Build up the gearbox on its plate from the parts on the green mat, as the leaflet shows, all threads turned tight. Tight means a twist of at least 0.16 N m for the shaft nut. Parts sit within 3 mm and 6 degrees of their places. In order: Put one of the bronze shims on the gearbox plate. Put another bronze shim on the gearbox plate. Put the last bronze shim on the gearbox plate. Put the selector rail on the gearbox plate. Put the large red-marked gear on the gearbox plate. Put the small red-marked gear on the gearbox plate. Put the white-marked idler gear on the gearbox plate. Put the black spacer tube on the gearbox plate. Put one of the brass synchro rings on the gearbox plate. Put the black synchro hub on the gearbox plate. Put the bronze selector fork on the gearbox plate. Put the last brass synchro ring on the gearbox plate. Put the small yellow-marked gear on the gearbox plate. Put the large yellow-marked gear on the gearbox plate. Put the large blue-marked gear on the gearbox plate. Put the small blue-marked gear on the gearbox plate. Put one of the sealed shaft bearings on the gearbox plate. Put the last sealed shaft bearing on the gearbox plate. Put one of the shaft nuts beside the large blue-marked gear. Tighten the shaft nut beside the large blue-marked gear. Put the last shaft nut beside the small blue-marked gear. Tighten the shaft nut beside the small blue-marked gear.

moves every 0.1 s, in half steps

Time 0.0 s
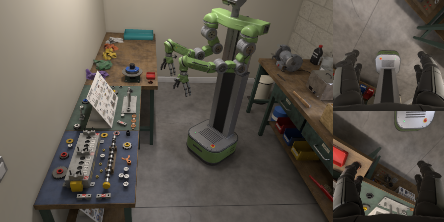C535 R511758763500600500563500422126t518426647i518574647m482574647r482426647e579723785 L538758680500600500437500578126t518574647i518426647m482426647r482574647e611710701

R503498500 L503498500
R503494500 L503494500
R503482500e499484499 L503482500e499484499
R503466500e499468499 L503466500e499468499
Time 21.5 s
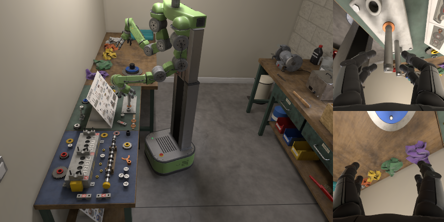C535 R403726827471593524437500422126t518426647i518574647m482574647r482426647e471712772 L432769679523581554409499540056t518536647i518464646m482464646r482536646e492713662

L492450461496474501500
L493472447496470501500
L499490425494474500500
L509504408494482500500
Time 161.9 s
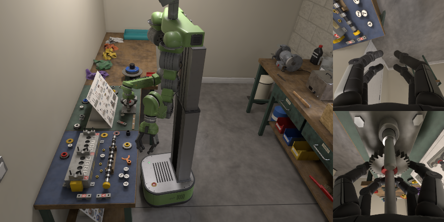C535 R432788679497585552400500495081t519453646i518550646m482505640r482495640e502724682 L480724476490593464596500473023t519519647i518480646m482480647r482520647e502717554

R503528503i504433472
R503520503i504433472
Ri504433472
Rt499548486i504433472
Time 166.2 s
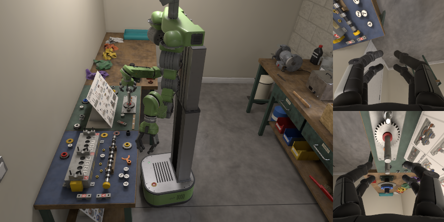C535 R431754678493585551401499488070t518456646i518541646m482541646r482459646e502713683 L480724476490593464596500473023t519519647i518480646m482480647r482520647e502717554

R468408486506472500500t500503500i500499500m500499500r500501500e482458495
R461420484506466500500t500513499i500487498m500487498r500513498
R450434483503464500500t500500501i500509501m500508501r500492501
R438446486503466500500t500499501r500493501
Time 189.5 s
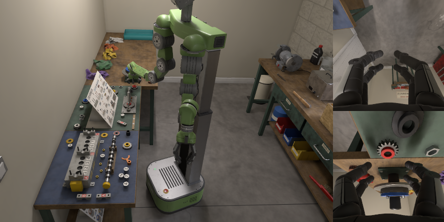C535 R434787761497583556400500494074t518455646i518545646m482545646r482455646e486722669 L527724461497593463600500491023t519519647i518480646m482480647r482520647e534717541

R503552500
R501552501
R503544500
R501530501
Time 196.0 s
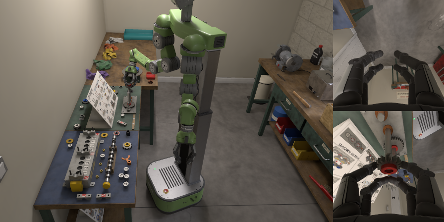C535 R430758695484582446596499471047t518470646i518532646m482505641r482495641e488702669 L527724461497593463600500491023t519519647i518480646m482480647r482520647e534717541

R501522501
R501520501
R501522501
R503534500
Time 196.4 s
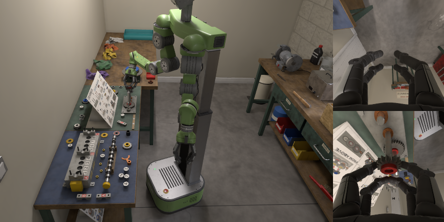C535 R430763695484582445596499471047t518470646i518533646m482505641r482495641e487704669 L527724461497593463600500491023t519519647i518480646m482480647r482520647e534717541

R501548501
R501558501
R501562501
R501562501
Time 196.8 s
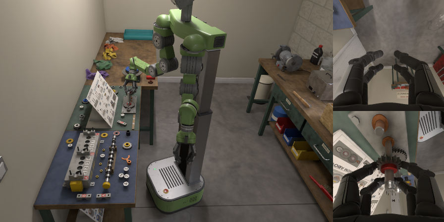C535 R430776695484582445596499471047t518470646i518532646m482505641r482495641e487709670 L527724461497593463600500491023t519519647i518480646m482480647r482520647e534717541

R501560501
R501554501
R501548501
R503536500e499526501 Le500498500
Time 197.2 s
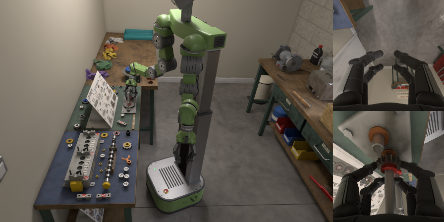C535 R430788695484582445596499471047t518470646i518533646m482505641r482495641e485713672 L527724461497593463600500491023t519519647i518480646m482480647r482520647e534717541

R503524500
R503520503
R501516501
R501510501
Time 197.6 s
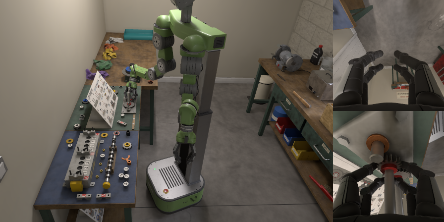C535 R430793695484582445596499471047t518470646i518533646m482505641r482495641e485717672 L527724461497593463600500491023t519519647i518480646m482480647r482520647e534716542

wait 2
R501502501t500523493i500465488m500482490r500517490
Rt500508498i500487498m500494497r500506497
Rt500499500i500500501m500501500r500499500
Rt500499500i500501500
Rt500499500i500501500m500501500r500499500
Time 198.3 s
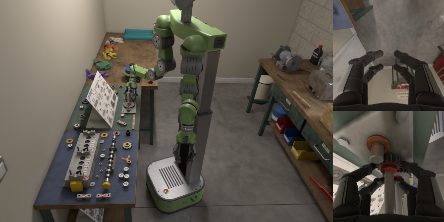C535 R430793695484582446596500471052t518467646i518536647m482507642r482493642e485718672 L527724461497593463600500491023t519519647i518480646m482480647r482520647e534716542

Rt500498500i500501500m500502500r500498500
Rt500495500i500504499m500508501r500492501
Rt500488500i500511499m500522503r500477503
Rm500528504r500472504
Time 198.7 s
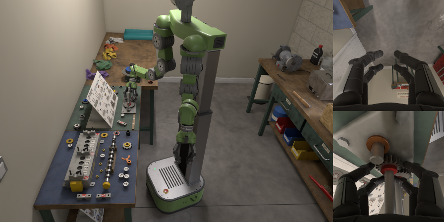C535 R430793695484582446596499471067t518459646i518542646m482520644r482480644e485718672 L527724461497593463600500491023t519519647i518480646m482480647r482520647e534716542

Rt500495500i500505500m500524503r500476503
Rt500501501i500499501r500486502
Rt500504501i500496501m500507501r500493501
R501496499i500495500
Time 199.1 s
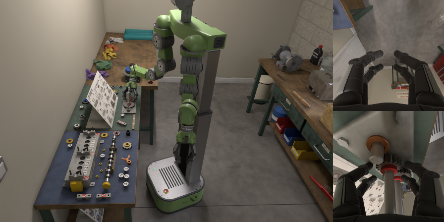C535 R430793695484582446596500471068t518459647i518543647m482539646r482461646e485718672 L527724461497593463600500491023t519519647i518480646m482480647r482520647e534716542

R501486499t500502500
R501476501
R501468501
R500466500
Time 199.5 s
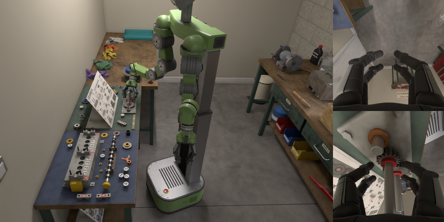C535 R430787695484583446596500471065t518460647i518540646m482540647r482461647e486717671 L527724461497593463600500491023t519519647i518480646m482480647r482520647e534716542

R501478501
R501492501
hold
hold
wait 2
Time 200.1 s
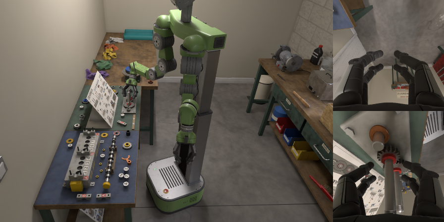C535 R430786695484582446596500471065t518460647i518540646m482540647r482461647e486716671 L527724461497593463600500491023t519519647i518480646m482480647r482520647e534716542

R501476499t500498500i500502500m500503500r500497500
R501450499
R503424500
R500406500
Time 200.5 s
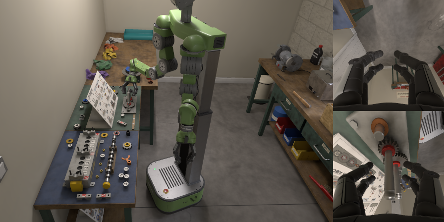C535 R430776695484583446596500471068t518458647i518542646m482542647r482458647e487714669 L527724461497593463600500491023t519519647i518480646m482480647r482520647e534717542

R493394495501504499500
R485392487506512497500
R473398476509524495500
R461406466513532494500
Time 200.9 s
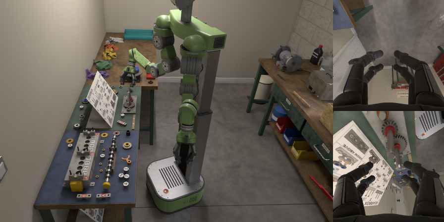C535 R426754693480586452592500461068t518458647i518542646m482542647r482458647e490708665 L527724461497593463600500491023t519519647i518480646m482480647r482520647e534717542

R447416456516542491500
R439424450515548489500
R435436449513552488500
R432444449512554486500
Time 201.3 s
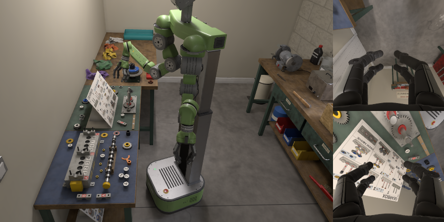C535 R413737683474592471574500432068t518458647i518542646m482542647r482458647e489709662 L527724461497593463600500491023t519519647i518480646m482480647r482520647e534717542

R429452448512558486500
R425456447509560486500
R424462442505562487500e435474491
R421464442503562492500e431466487
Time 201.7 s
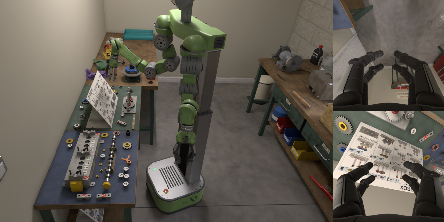C535 R397728671476597490538499407068t518458647i518542646m482542647r482458647e477706662 L527724461497593463600500491023t519519647i518480646m482480647r482520647e534716542

R419468444502562496500e430466482
R422472444499562499500
R437476454498552504500
R455484468498536507500
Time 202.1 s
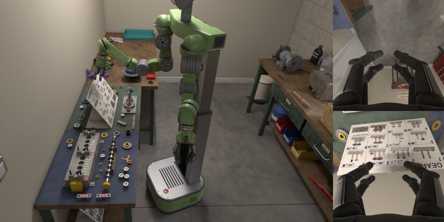C535 R380722660476597501495500400068t518458647i518542646m482542647r482458647e462700658 L527724461497593463600500491023t519519647i518480646m482480647r482520647e534716542

R477492486500520506500
hold
hold
hold
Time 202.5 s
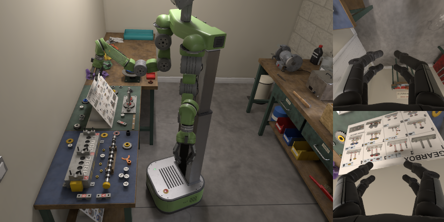C535 R377721658474597504486500401068t518458647i518542646m482542647r482458647e459700656 L527724461497593463600500491023t519519647i518480646m482480647r482520647e535716542

hold
hold
R500500503
R501502504
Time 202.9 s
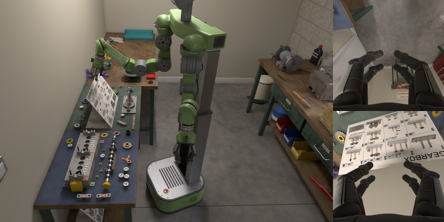C535 R377721658474597503486500401068t518458647i518542646m482542647r482458647e459700657 L527724461497593463600500491023t519519647i518480646m482480647r482520647e534716542

hold
hold
hold
B503503504
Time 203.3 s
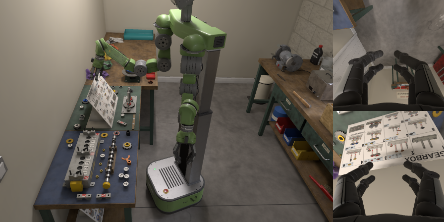C535 R377722658474597503486500401068t518458647i518542646m482542647r482458647e459700657 L527724461497593463600500491023t519519647i518480646m482480647r482520647e534716542

B512510514
B525521527
B535530538
B538533543
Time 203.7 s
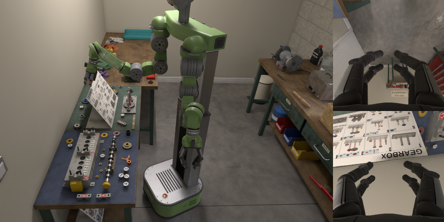C535 R368721633474596500495499400068t518458647i518542646m482542647r482458647e452700640 L535723449500592462600500500023t519519647i518480646m482480647r482520647e535716531

B536532542
B529525533
B518515519
hold
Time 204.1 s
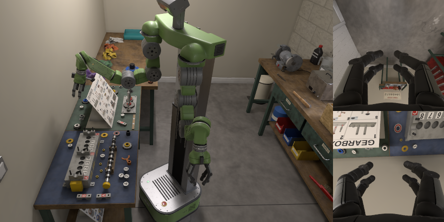C535 R361722601474597500503501400068t518458647i518542646m482542647r482458647e443700617 L543725432503593464600500508023t519519647i518480646m482480647r482520647e537716516

hold
hold
hold
hold
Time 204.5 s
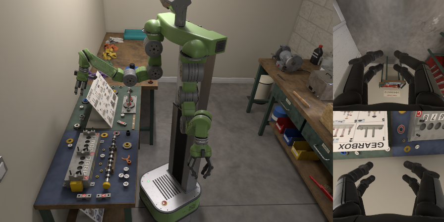C535 R362721607474597498503499400068t518458647i518542646m482542647r482458647e443700617 L543722438503592462600501508023t519519647i518480646m482480647r482520647e537716517

hold
hold
hold
hold
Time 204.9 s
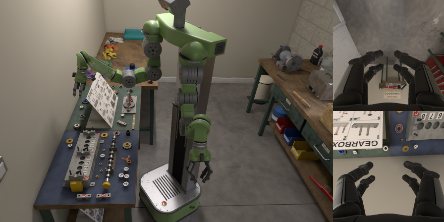C535 R361722604474597499503500400068t518458647i518542646m482542647r482458647e443700617 L543724434503593463600500508023t519519647i518480646m482480647r482520647e536716516

hold
R492504488499504499500
R478514461500510497500
R465528437500518497500
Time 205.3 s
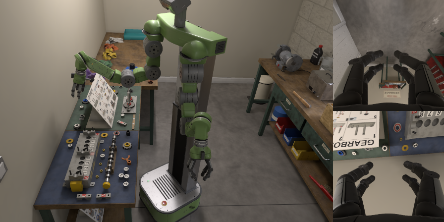C535 R359724600475597500498500400068t518458647i518542646m482542647r482458647e440700615 L543723436503593462600500508023t519519647i518480646m482480647r482520647e537716517

R457540426500524500500
R454544431500530500500
R457544447500534503500
R463542468500536506500
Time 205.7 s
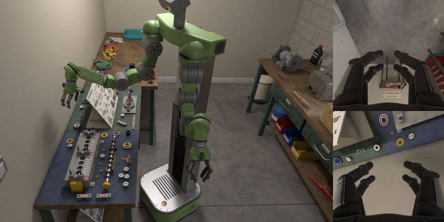C535 R348733586476597507475501403068t518458647i518542646m482542647r482458647e432701607 L543724435503593463600500508023t519519647i518480646m482480647r482520647e537716516

R469542490500536508500
R475542512502534511500
R480544526504534513500
R485550540505534514500 L500500500
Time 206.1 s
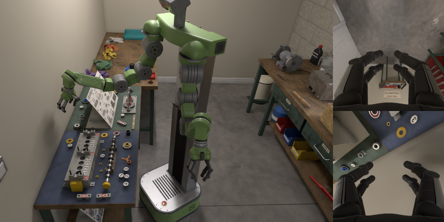C535 R343743589472595516451500413068t518458647i518542646m482542647r482458647e430704605 L543724435503593463600500508023t519519647i518480646m482480647r482520647e537716517

R490556555506532513500
R497566565508530512500
R500576568509528513500
R503586562508522512500
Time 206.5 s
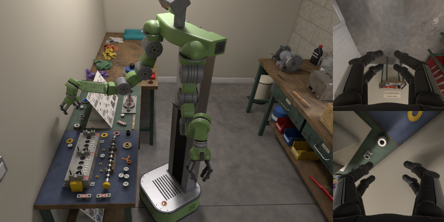C535 R342758603469591528433500426068t518458647i518542646m482542647r482458647e433710608 L543724435503593463600500508023t519519647i518480646m482480647r482520647e537716516

R506590554507516510500
R505594541505512506500
R504594529504508504500
R503578516
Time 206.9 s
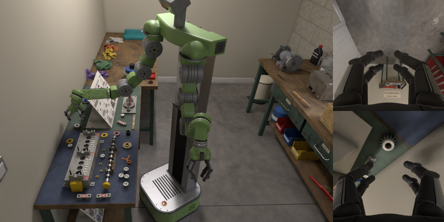C535 R342778611468588534427500432068t518458647i518542646m482542647r482458647e436715611 L543724435503593463600500508023t519519647i518480646m482480647r482520647e537716516

R503558506
R503530503
hold
hold
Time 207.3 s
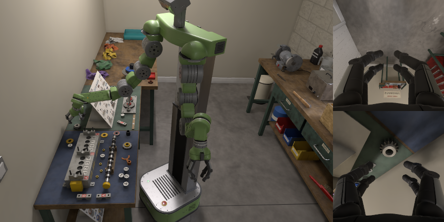C535 R342784611468588534427500431068t518458647i518542646m482542647r482458647e436716611 L543724435503593463600500508023t519519647i518480646m482480647r482520647e537716516

R501498501
R501502501
R501518499500498500500
R502536496500494500500
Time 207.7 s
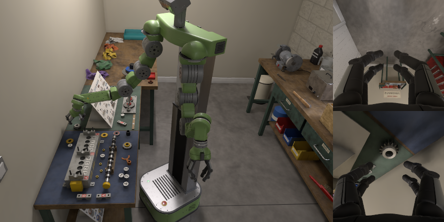C535 R342787611467588534428500431068t518458647i518542646m482542647r482458647e436715611 L543724435503593463600500508023t519519647i518480646m482480647r482520647e536716516

R502550493500492500500
R502554493500492500500
R503544497
R503530500
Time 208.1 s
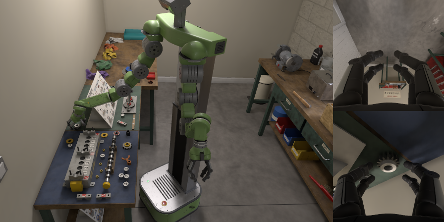C535 R342797609466588533431500428068t518458647i518542646m482542647r482458647e433715610 L543724435503593463600500508023t519519647i518480646m482480647r482520647e536716516

R503516500
hold
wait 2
Rt500503500i500497500m500497500r500503500
Rt500508500i500491500m500492500r500508500
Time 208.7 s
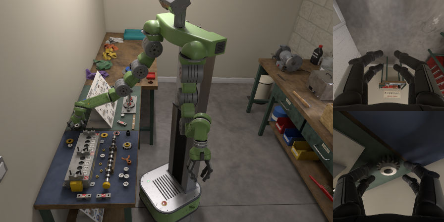C535 R343798609466588533431500428068t518458647i518542646m482542647r482458647e433714609 L543724435503593463600500508023t519519647i518480646m482480647r482520647e536716516

Rt500512500i500488500m500488500r500512500
Rt501512500i500488500m500488500r500512500
Rt501512500i500488500m500488500r500512500
Rt501500500i500488500m500487500r500512500
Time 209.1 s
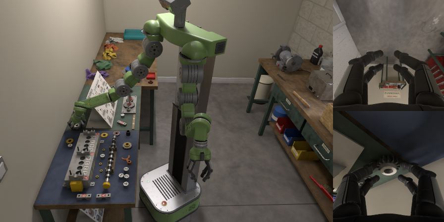C535 R342798609466588532431500427049t518470647i518535647m482529647r482471647e433714609 L543724435503593463600500508023t519519647i518480646m482480647r482520647e537716516

Ri500488500m500487500r500512500
Ri500500499m500487500r500512500
Rt500509498i500494498m500494498r500505498
Rt499521494i500481494m500485492r500515492
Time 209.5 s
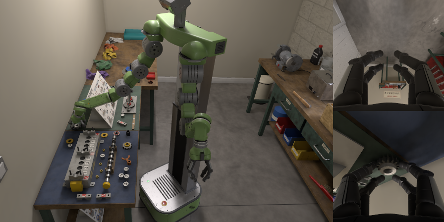C535 R343798609466588532431500428047t519468647i518531647m482515647r482484646e433714609 L543724435503593463600500508023t519519647i518480646m482480647r482520647e536716516

Rt500529491i500467488m500475485r500525486
Rt500527490i500462485m500476485r500525486
Rt500527490i500460484m500482490r500518491
hold
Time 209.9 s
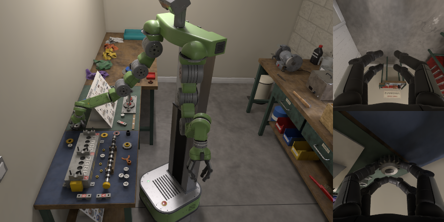C535 R342798609466588532431500428040t519474646i518531646m482505640r482495640e433714609 L543724435503593463600500508023t519519647i518480646m482480647r482520647e536716516

R503500503
R503498503
R503494503
R501486501
R499480501t500523492i500464487m500485493r500514493
